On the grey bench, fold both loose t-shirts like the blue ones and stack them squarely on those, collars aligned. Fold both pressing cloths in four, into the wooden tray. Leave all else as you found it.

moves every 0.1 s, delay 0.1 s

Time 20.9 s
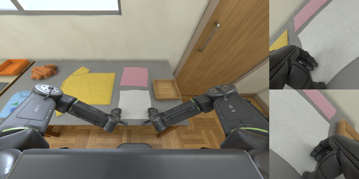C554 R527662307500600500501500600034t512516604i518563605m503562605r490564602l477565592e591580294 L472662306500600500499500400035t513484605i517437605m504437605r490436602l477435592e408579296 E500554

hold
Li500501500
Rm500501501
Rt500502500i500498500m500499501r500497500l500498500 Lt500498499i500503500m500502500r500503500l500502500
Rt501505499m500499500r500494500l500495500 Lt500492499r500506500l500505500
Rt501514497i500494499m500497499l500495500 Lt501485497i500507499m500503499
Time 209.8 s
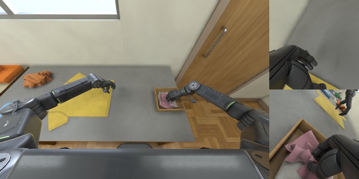C555 R569655334495600501401495510003t514535602i517550604m503550605r489547603l476548592e612583268 L453647354495600493442491419040t512487604i518434605m503434605r489435602l477433592e395583283 E500554

R499501515
R500502514
R500503510
R500504506
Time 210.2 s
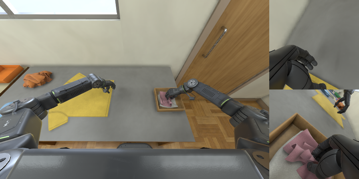C555 R570656339495600500401495510003t514535602i517550604m503550605r489547603l476548592e609585272 L453647354495600493442491419040t512487604i518434605m503434605r489435602l477433592e395583283 E500554

R500505502500500499500
R500507500500500498500
R500508498
R499507498500500498500
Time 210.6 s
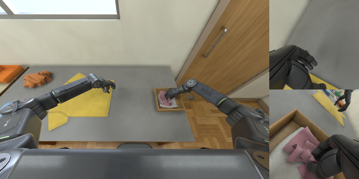C555 R570658340496600500401496510003t514535602i517550604m503550605r489547603l476548592e607586274 L453647354495600493442491419040t512487604i518434605m503434605r489435602l477433592e395583283 E500554

R499505498t500503499i500496499m500499499r500501500l500502500
Rt499495501i500501500m500502500r500505500l500506500
R499502498500500499500t499489503i500504501m500505501r500507499l500507500
Rt499489502i500505501r500507500l500506500
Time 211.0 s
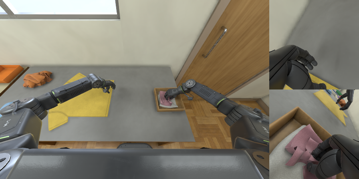C555 R570660340497600500401497510008t513531603i517551605m503552604r489551602l476553592e607587274 L453647354495600493442491419040t512487604i518434605m503434605r489435602l477433592e395583283 E500554

Ri500505501m500505501l500504500
R500500499t500494501i500504501
Rt500495501m500503501r500501500
Rt500493501i500506500m500505501r500503500l501503500
